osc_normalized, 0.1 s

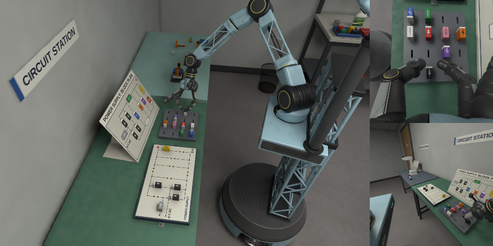R 643 -18 76, -5 57 -82, 98 17 5, 24, tips 0 -25 176, 30 125 157, 0 23 178, -30 125 157. Camera 243 1141 1127, 23 -68 -70, -94 -35 2

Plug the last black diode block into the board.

[0.002, -0.049, -0.019, 0.000, -0.009, 0.013, 0.69, 0.000, 0.000, 0.000, 0.000, 0.000, 0.000, 0.000, 0.000, 0.000, 0.000, 0.000, 0.000]
